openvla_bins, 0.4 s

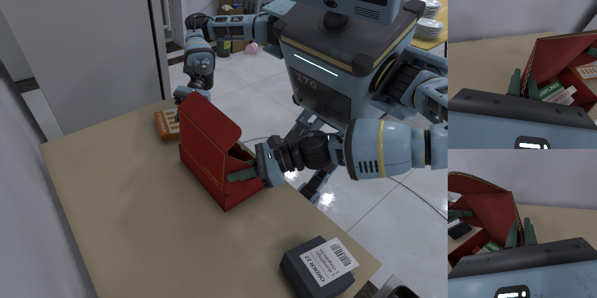R -132 -94 820, -30 76 -58, -95 -23 18, 9. L 21 64 679, -92 30 27, -2 -70 72, 10. Base. Camera 684, 3 -71 -70

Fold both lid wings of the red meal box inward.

128 128 129 128 127 128 114 128 128 128 128 128 128 116 128 128 128
